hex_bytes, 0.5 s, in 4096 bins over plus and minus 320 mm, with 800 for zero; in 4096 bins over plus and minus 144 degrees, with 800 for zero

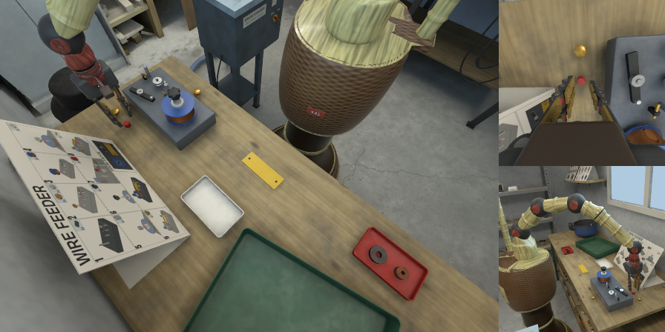R -403 623 483, 0 100 0, 70 1 72, 32. Camera 1438, 2 90 44, 100 -2 0

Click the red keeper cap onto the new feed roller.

8017FC8AA7FE808800ED6
